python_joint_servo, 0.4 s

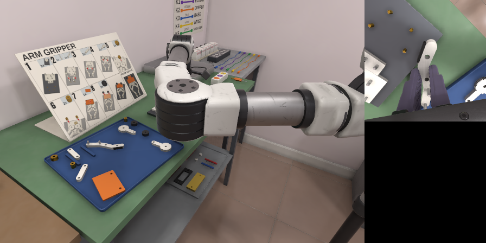R joints -41 88 88 104 92 93 63, 730 -96 73, 0 1 -100, -81 59 0, 13. Torso joints 632. Base. Camera 362 499 467, 43 -73 -53, -85 -53 4
arm.servo_j([-0.709, 1.529, 1.529, 1.811, 1.604, 1.626, 1.105])
arm.gripper.move(0.013)
torso.move(0.632)
base.move(0.000, 0.000, 0.000)

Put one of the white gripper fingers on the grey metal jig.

arm.servo_j([-0.616, 1.505, 1.545, 1.785, 1.634, 1.615, 1.363])
arm.gripper.move(0.000)
torso.move(0.633)
